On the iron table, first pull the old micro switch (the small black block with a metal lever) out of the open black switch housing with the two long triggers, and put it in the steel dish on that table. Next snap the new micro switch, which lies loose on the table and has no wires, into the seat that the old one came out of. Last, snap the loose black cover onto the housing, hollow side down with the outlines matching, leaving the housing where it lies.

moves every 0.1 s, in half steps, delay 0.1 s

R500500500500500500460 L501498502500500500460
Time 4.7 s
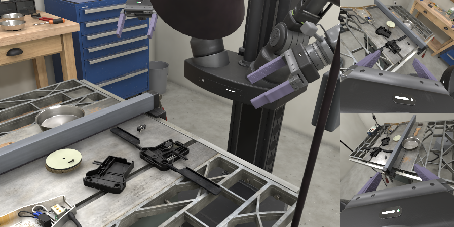C529 R465591564485561423403505522110e542523662 L550591445423562516511489599110e622521512

R507504484500496500460 L491504502500502500460
R516510456501488502460 L477512506498502501460
R524518428503480503460 L467518507497504503460
R530522411503474503460 L465522508497504503460
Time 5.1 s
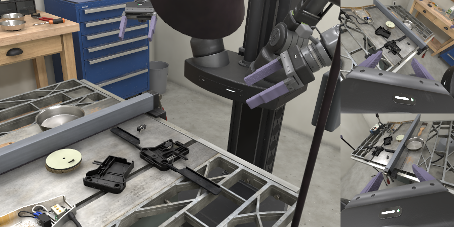C529 R468593555492562422401504514089e534521659 L546593446422561516513490599090e621521511

R534524402501474502460 L462524508497504503460
R534524402501474502460 L458526509497504503460
R535524404503472503463 L456530510497506503460
R535524404503472503500 L454530510497506503460
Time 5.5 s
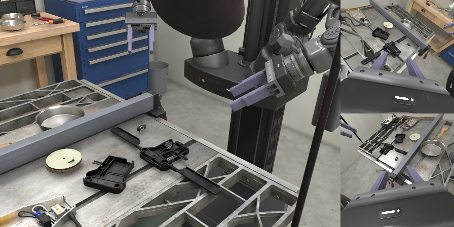C529 R476599533507564424400502493053e515516645 L537600448422560518517492598054e620524506

R535528404501474502500 L455532508497504503460
R535528404500474503500 L458532509497504503460
R535528407500474503500 L459532510497504503464
R535530407501474502500 L459534510496504501500
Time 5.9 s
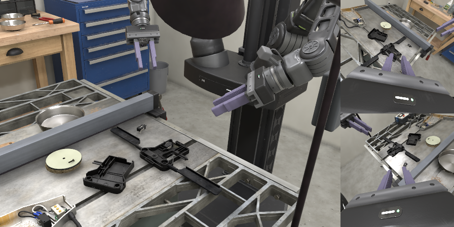C529 R483606511522566428404501472034e504515621 L527607450422559520520494598018e618527501

R535530407503472503500 L458534512496506501500
R533530408501472504500 L459534510497506503500
R532532406500474503500 L459534510497504503500
R532532406501474502500 L462534511497504503500
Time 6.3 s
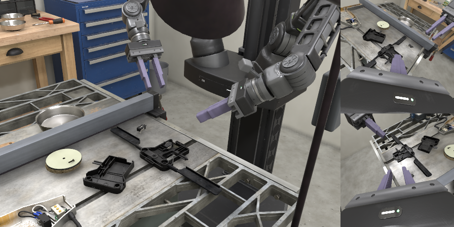C529 R492615487536569437413500450034e498520597 L516617452422558522525497597000e615532494

R533532408501474502500 L462534511497504503500
R532534409500474503500 L462534508497504503500
R530534411500476503500 L471532509
R528534412501476502500 L482528507498502501500
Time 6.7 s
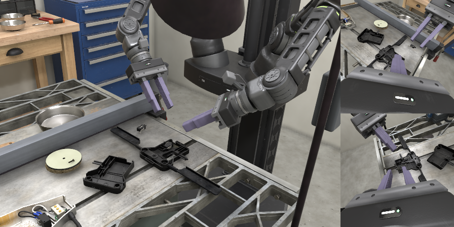C529 R499623466547570447425500434034e496534575 L509625453421557523528499596000e611538489

R523536434501480502500 L491526505
R513542466500490503500 L493526504
R504530489498498501500 L497516505
R499510498
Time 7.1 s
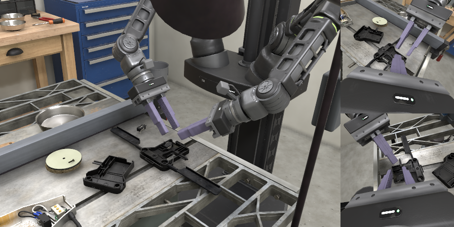C529 R501630459550571451430500429034e496545563 L507630453421557524528499596000e610541486

hold
hold
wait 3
R499496506 L498496504
hold
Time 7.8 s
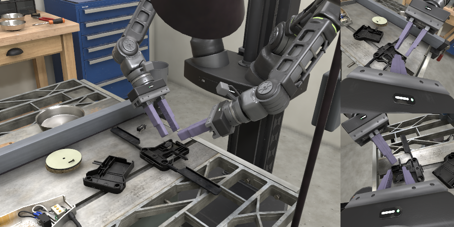C529 R501630459550571450430500429034e496545564 L507629453421557523528499596000e610541486

hold
hold
R499514506 L496516508
R499530506 L491534515497500500500
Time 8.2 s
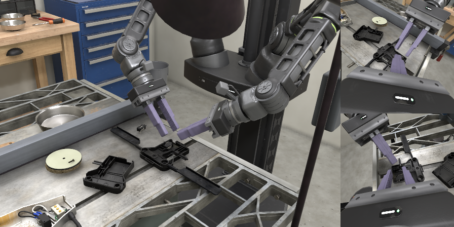C529 R501632459550571451430500429034e495546563 L507632454421557523528500596000e610542486

R500532503 L490538513
R500526503 L493532511
R500522503 L495524507e501522486
R501516504 L498520504
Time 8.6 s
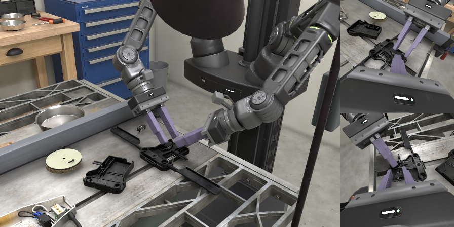C529 R501638459550571451430500429034e494549562 L505639456421557523528500596000e610546483

R500508503 L501518502
R500506503 L501520502
R498506501 L501528502
R498506501e506504495 L501534502
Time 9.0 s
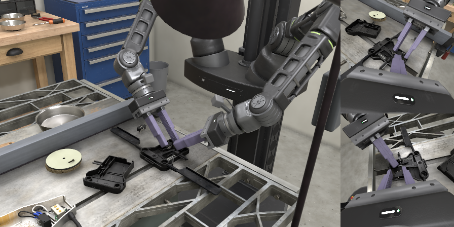C529 R501640459550571450430500429034e494550562 L505639456420556523528501596000e610548482

L503536500
hold
hold
R499502498500500500466
hold
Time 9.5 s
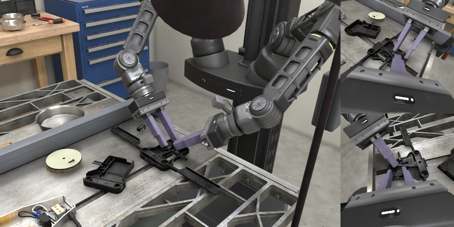C529 R501640460550571450430500429034e494550561 L505640456420555523529501596000e610549481

hold
hold
hold
hold
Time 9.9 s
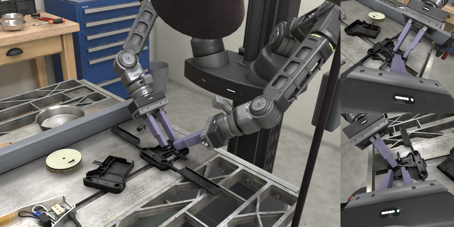C529 R501640459550570450429500429027e494550561 L505640456420555524529501596000e610549481

hold
R500502500
R500500500
R500496500
R500492500
R500488500
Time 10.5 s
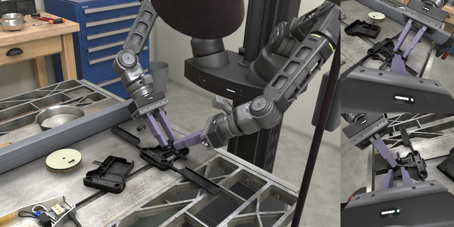C529 R501640459550571450429500429027e494550561 L505640456420555524529501596000e610549481

R500482500
R502478499
R500484500
R500490500
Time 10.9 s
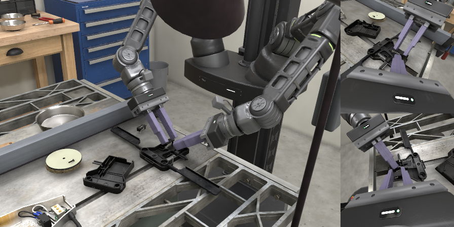C529 R501636459550571450430500429027e495549562 L505640456420555524529501596000e610549481

R500486500
R500482500
R500480500 L504530499
R497482500 L504520499
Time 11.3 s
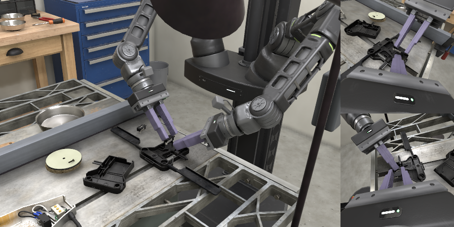C529 R501633459550571450430500429027e496547562 L505640456420555524529501596000e610549481

R497486500 L504510499
L506500501
R501496502 L506488501
L504476502
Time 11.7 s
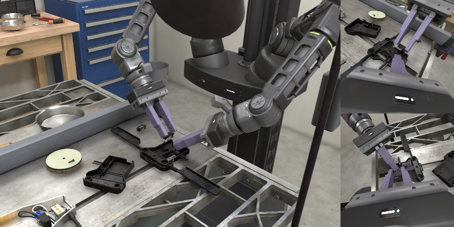C529 R500631459550571450430500429027e496546563 L505638456421557523528500596000e610547483

L500474503
L500486503
hold
hold
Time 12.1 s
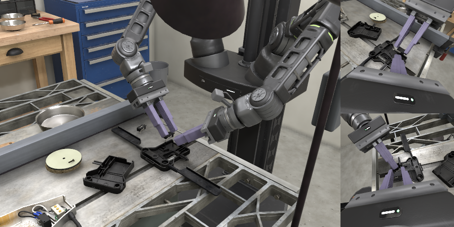C529 R501631459550571450430500429027e496546563 L505635456421557523528500596000e610544484

hold
hold
R501502502
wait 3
R498466504500502500500 L498472507499502498534
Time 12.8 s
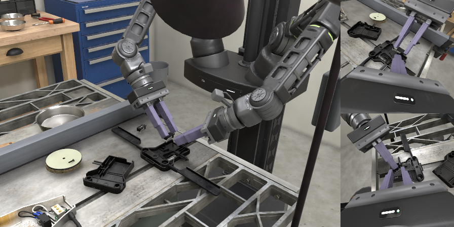C529 R501632459550571450430500429027e496546563 L505636456421557523528500596000e610544484

R489440506500508500500 L492450512499506496500
R459444516501512502500 L471456534498510494500
R425466525500514500500 L450474556496514493500
R403484530500516500500 L437488568495516491500
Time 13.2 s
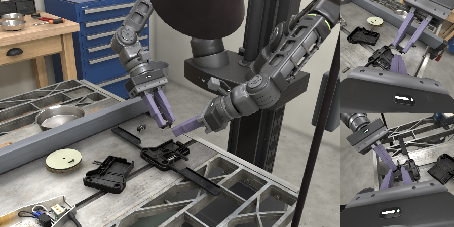C529 R494621461546571447425500434027e495540568 L501628461425560527534501594009e605539488

R397494533500516500500 L435496572495516491500
R399498531500514500500 L438500572496516493500
R397498533500516500500 L438500572496516493500
R397500533500516500500 L441502567495516491500
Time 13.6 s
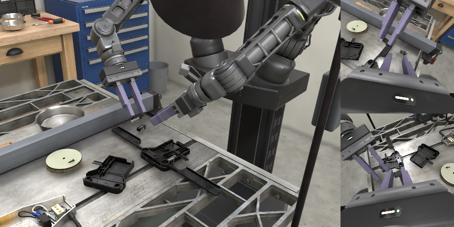C529 R471620467540571442418500443027e488542573 L486627476433566534545501589034e594538489

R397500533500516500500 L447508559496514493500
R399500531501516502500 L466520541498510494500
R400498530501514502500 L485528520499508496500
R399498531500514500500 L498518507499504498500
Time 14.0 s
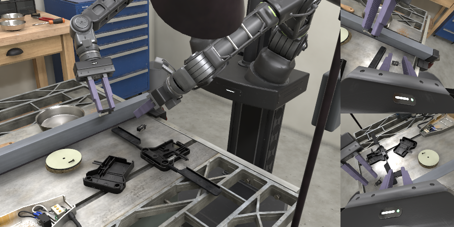C529 R448620474533572438411500454027e481547575 L476630487440570538554500584034e584540490

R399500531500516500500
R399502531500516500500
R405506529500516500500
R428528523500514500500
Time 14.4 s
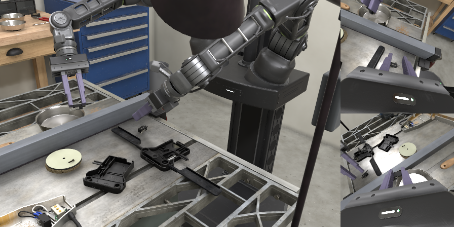C529 R425621481526572435407501464027e473559576 L476632487441571539555500584034e584540490

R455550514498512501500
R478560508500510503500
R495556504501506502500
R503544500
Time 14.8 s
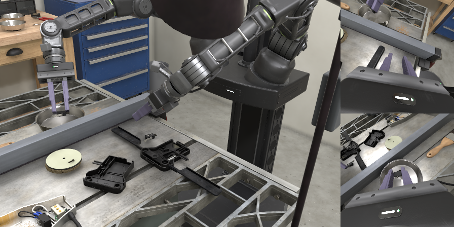C529 R416633484520572434404501472027e470565577 L476632487441571539555500584034e584540490

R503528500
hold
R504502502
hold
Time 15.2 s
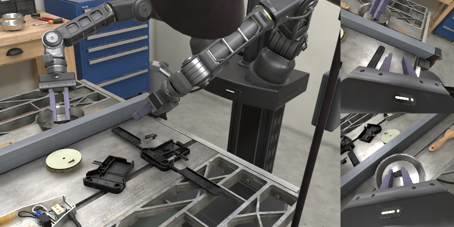C529 R416637484520572434404501472027e470567576 L476632487441571539555500584034e584540490

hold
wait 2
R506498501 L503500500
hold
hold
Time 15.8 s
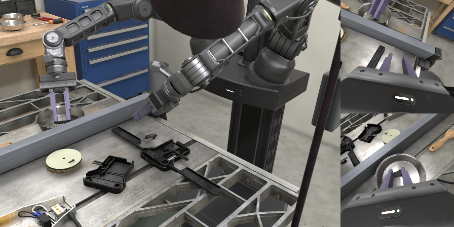C529 R416637483520572434404501472027e470566576 L476632487441571539555500584034e584540490

hold
R501498502500502500510 L514484489501496502466
R501498502498502501507 L530472473502490506500
R503498503498500501500 L547478456502486509500
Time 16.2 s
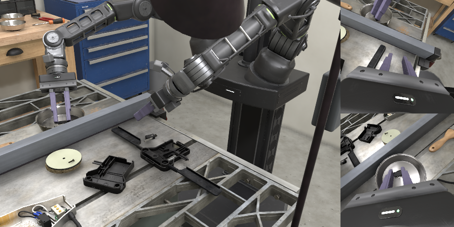C529 R416637483519572433404500473027e470566576 L479629484438569537551500586030e588539490

L560492443504486507500e557502487
L564498437504486507500
R503498500 L566498435505486509500
L566498438505488509500
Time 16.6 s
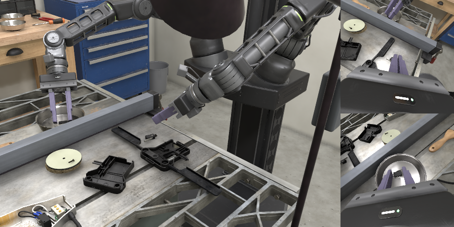C529 R417637483519572433404500473034e470566576 L495628469429563531540500592000e601538488

R501496502 L566498438504488507500
R501480502 L563502441504486507500
R503460503 L553508448504486507500
R507436502500498500500 L534520469502490506500
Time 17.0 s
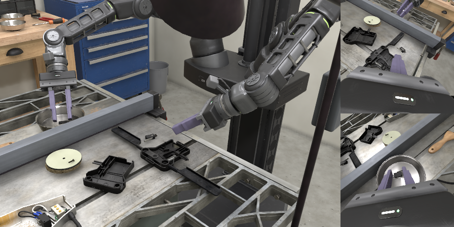C529 R417631483519572433404500473034e471563577 L508630456423558525531500595000e610540487

R516424500500496500500 L515528487501494504500
R546438493500494500500e526448497 L504520499
R581464488499492498500e538430499
R598482487500490500500
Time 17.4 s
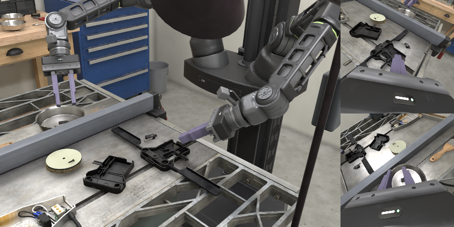C529 R429620481523572434405500468034e477551577 L509633455421557524529500596000e611543485

R605492486500490500500
R607498485500490500500
R604498485500492500500
R604498485499492498500
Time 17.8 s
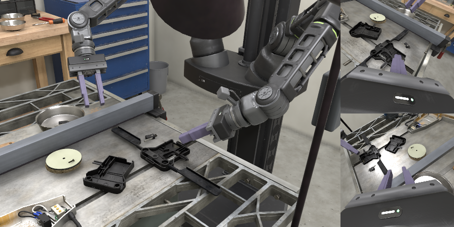C529 R453620477527571435408500462034e485538579 L509633455422557524529500596000e611543485

R605498486499490498500
R605498486500490500500
R602500486500492500500
R598506487500492500500
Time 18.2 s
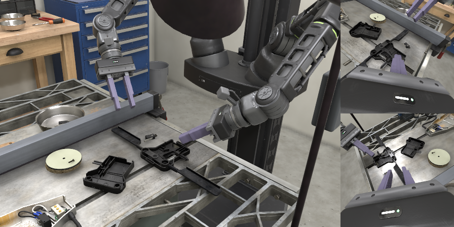C529 R476620473531571437410500456034e492532580 L509633455422557524529500596000e611543485

R588512487500492500500
R560528492499492498500
R530544499499494498500
R510548502
